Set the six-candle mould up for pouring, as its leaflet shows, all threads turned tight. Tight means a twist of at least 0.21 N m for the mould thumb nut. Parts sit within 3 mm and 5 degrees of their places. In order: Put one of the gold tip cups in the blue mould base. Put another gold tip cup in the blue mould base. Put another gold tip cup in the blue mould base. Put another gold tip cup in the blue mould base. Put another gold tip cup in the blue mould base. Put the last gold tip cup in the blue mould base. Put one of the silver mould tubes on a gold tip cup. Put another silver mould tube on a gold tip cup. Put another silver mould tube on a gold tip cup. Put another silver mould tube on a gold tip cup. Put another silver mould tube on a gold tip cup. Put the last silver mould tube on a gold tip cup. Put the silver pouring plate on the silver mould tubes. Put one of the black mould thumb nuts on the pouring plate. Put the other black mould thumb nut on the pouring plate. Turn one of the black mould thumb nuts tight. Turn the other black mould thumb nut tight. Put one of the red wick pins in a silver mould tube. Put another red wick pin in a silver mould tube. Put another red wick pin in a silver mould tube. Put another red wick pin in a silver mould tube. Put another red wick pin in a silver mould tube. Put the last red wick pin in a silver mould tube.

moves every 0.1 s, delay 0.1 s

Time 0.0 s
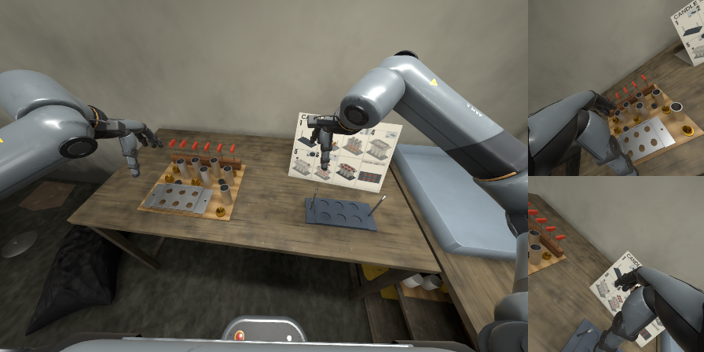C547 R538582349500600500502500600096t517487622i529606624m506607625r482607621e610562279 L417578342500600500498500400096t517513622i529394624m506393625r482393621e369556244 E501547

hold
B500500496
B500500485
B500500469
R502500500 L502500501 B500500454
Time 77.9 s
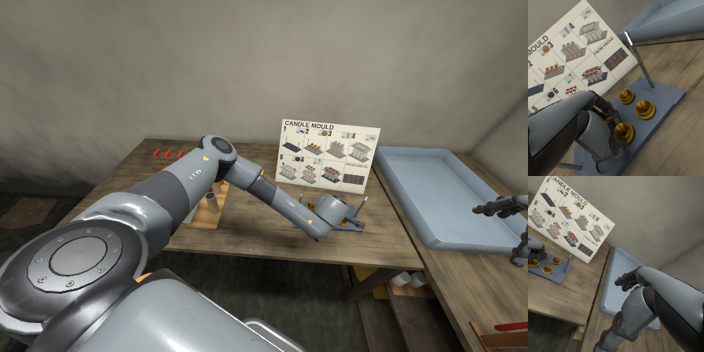C545 R622588294500600500532500595096t517487622i529606623m506607625r482607621e616554181 L560652346502600503467503406018t517478623i525433625m506455564r486457557e468568332 E527545

Lt500514500i502484499m500500506r500501505
Lm500500506r500501505
Lt500504500i501494500m500500506r500501505
L500499500i500501500m500500505r500501505
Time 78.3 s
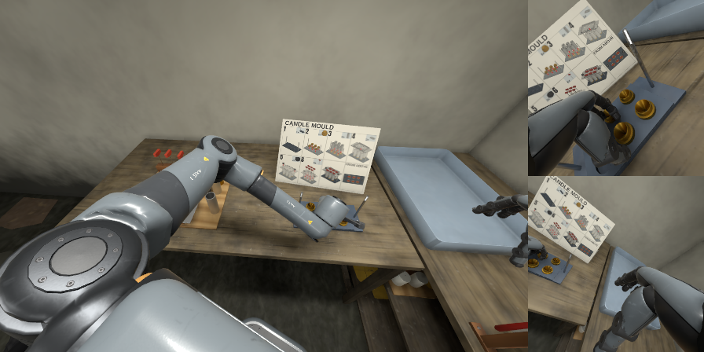C545 R622588294500600500532500595096t517487622i529606623m506607625r482607621e616554181 L560653346502600503467503406036t517490624i527419625m506455569r487458561e467568332 E527545

Lt500497500m500501504r500501504
hold
hold
L500494500m500500501
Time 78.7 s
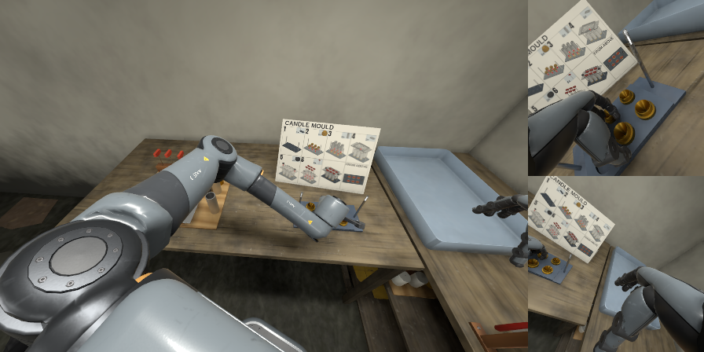C545 R622588294500600500532500595096t517487622i529606623m506607625r482607621e616554181 L560653346502600503467503406034t517488623i527420625m506456574r487460566e468568332 E527545

L500485500e498489503
L497473501e494482505
L493462502e488477506
L485457505e479474506
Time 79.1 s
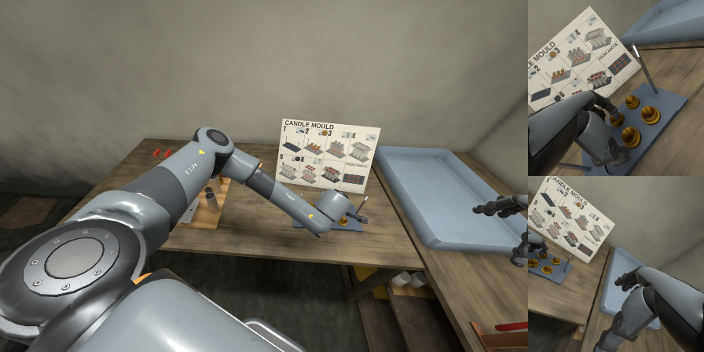C545 R622588294500600500532500595096t517487622i529606623m506607625r482607621e616554181 L559644347503600503467503406034t517488624i527420625m506456575r487460566e466564333 E527545

L475459508e469474505
Re500502500 L466465512e463475504
L459475514e457477500
L454482515499500501500
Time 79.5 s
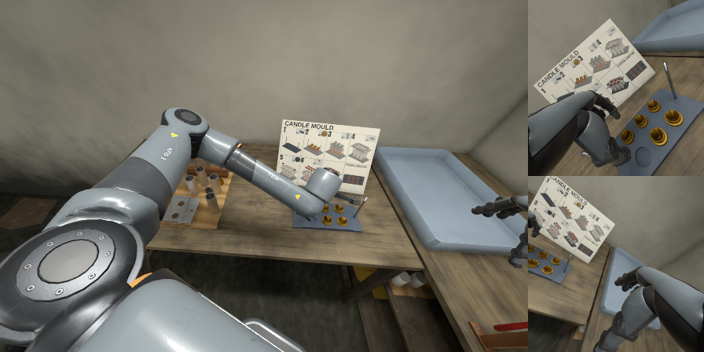C544 R622588294500600500532500595096t517487622i529606623m506607625r482607621e616554181 L547627351503600503467504406034t517488624i527420625m506456575r487460566e453552336 E527545

L453488516
L452494516
L451497516e456488485
L451500516499500501500e457488482
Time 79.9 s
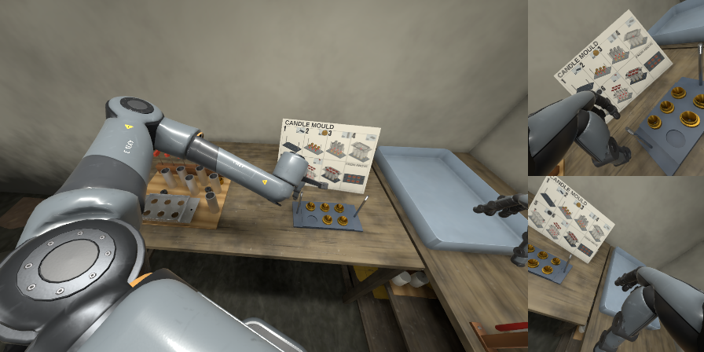C545 R622587294500600500532500595096t517487622i529606623m506607625r482607621e616554181 L526622358502600503467503406034t517488624i527420625m506456575r487460566e432546332 E527545

L451502516e461490480
L451503517e463491478
L452503516e467491477
L450503516
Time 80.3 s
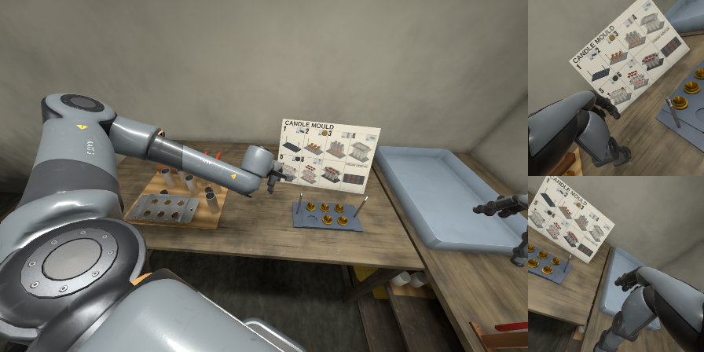C545 R622588294500600500532500595096t517487622i529606623m506607625r482607621e616554181 L504623365501600502467502406034t517488624i527420625m506456575r487460566e414541324 E527545

L451502517499500501500
L451503516
L452503517
L451503517
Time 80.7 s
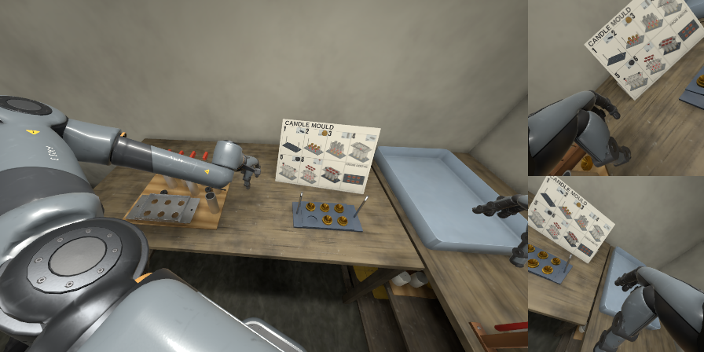C545 R622588294500600500532500595096t517487622i529606623m506607625r482607621e616554181 L482625373501600501467501406034t517488624i527420625m506456575r487460566e402538313 E527545

L451503517
L450503517
L451503517
L453503516
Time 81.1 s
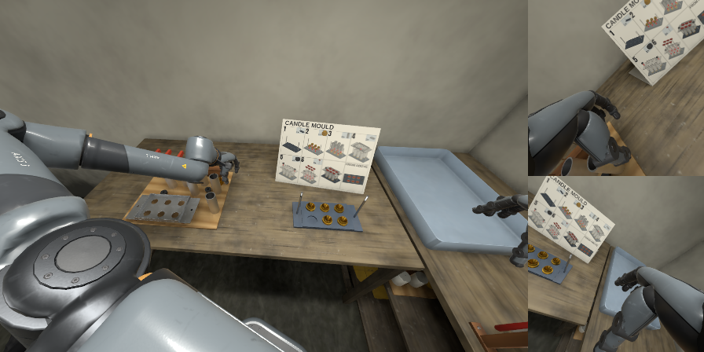C545 R622588294500600500532500595096t517487622i529606623m506607625r482607621e616554181 L460626380500600501467501406034t517488624i527420625m506456575r487460566e395535303 E527545

L457502515
L466504511
L478506507
L489506504
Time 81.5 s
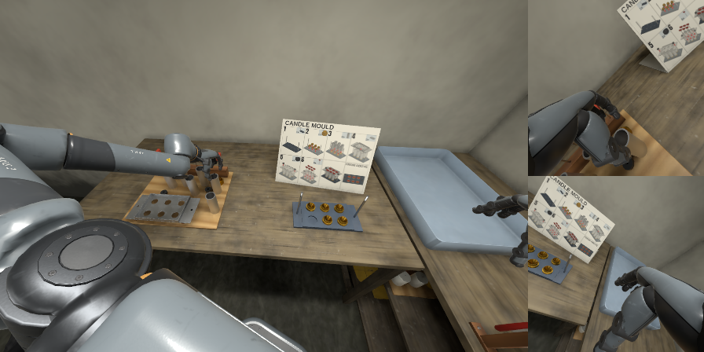C545 R622588294500600500532500595096t517487622i529606623m506607625r482607621e616554181 L443627386501600501467501406034t517488624i527420625m506456575r487460566e392533298 E527545

L497503501
hold
hold
hold
hold
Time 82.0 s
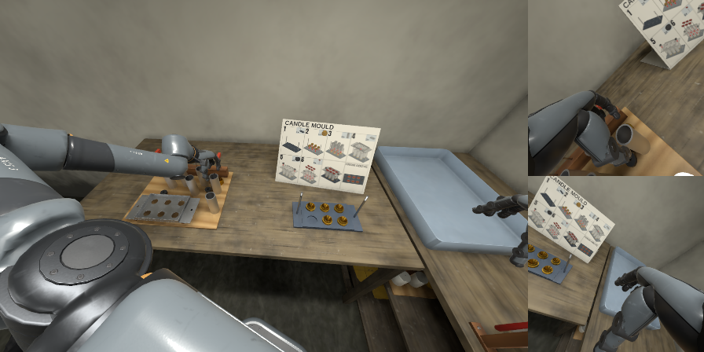C545 R622588294500600500532500595096t517487622i529606623m506607625r482607621e616554181 L442629387500600501467501406034t517488624i527420625m506456575r487460566e392534298 E527545

L500507500499500500500
L500514500
L500514501
L499511501
